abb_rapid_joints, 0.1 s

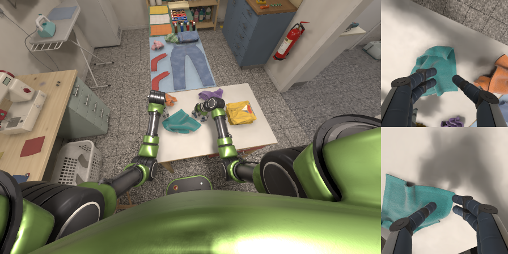R joints -1 6 98 36 -77 122, 554 -144 910, 7 5 -100, -52 -85 -8, 30, tips 0 -24 146, 12 23 146, -12 23 146. L joints -16 16 94 -16 -77 -146, 601 93 959, -3 -9 -100, 95 30 -6, 29, tips 0 23 146, 12 -23 147, -12 -23 147. Torso joints 711. Base. Head -9 63. Camera 97 -10 1697, 45 -7 -89, -15 -99 0
T_ROB_R: MoveAbsJ [-0.9,6.0,97.6,36.3,-77.2,122.1], vmax, fine, tool0;
T_ROB_R: g_MoveTo 29.5;
T_ROB_R: Set_thumb [0.0,-24.0,145.6];
T_ROB_R: Set_index [11.5,22.5,146.4];
T_ROB_R: Set_middle [-11.5,22.6,146.4];
T_ROB_L: MoveAbsJ [-15.6,16.3,94.0,-16.4,-76.9,-146.1], vmax, fine, tool0;
T_ROB_L: g_MoveTo 29.1;
T_ROB_L: Set_thumb [0.0,23.5,145.7];
T_ROB_L: Set_index [11.5,-23.0,146.7];
T_ROB_L: Set_middle [-11.5,-22.5,146.8];
Set_torso [711.1];
Set_base [0.0,0.0,0.0];
Set_head [-8.7,63.0];

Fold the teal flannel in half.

T_ROB_R: MoveAbsJ [-2.0,4.9,98.3,37.2,-76.9,120.9], vmax, fine, tool0;
T_ROB_R: g_MoveTo 29.7;
T_ROB_R: Set_thumb [0.0,-24.3,145.7];
T_ROB_R: Set_index [11.5,22.7,146.2];
T_ROB_R: Set_middle [-11.5,22.9,146.3];
T_ROB_L: MoveAbsJ [-19.2,21.7,84.4,-17.1,-73.5,-145.1], vmax, fine, tool0;
T_ROB_L: g_MoveTo 29.4;
T_ROB_L: Set_thumb [0.0,23.8,145.8];
T_ROB_L: Set_index [11.5,-23.0,147.1];
T_ROB_L: Set_middle [-11.5,-23.4,147.2];
Set_base [-0.1,-0.2,0.0];
